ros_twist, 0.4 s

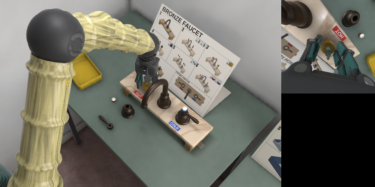R 707 -355 112, 0 0 -100, -2 100 0, 45. Camera -13 -563 1129, 54 18 -82, 29 -96 -1

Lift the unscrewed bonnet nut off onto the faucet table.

twist: {linear: {x: 0.001, y: 0.000, z: 0.001}, angular: {x: 0.00, y: 0.01, z: -0.01}}
gripper: {position: 0.000}
